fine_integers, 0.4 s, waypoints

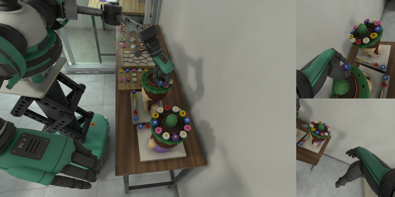R 367 -462 454, 0 0 -100, 100 0 0, 96, tips 15 -12 123, 21 106 124, 4 106 125, -13 107 122, -28 104 102. L 588 -27 296, 0 -1 -100, -87 49 0, 11, tips 15 -29 124, 16 -66 125, 7 -45 62, -10 -42 56, -22 -42 50. Base. Camera 510 -557 814, 4 63 -77, 99 6 10
36737,-46158,45422,-22204,-22210,-5,9600,1495,-1203,12307,2111,10564,12424,395,10633,12533,-1254,10668,12163,-2815,10435,10223,58845,-2732,29647,15887,-27029,59,1086,1493,-2930,12399,1557,-6572,12542,679,-4461,6237,-1048,-4219,5589,-2199,-4202,5050,0,0,0

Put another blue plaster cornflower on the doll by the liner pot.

36736,-46144,45429,-22203,-22208,-5,9600,1492,-1200,12307,2112,10562,12425,393,10631,12533,-1256,10666,12164,-2816,10434,10224,58880,-2688,29405,15875,-27002,0,0,1729,-4258,12054,1733,-5228,12182,678,-4463,6229,-1049,-4316,5589,-2136,-4157,5068,3,-16,-1
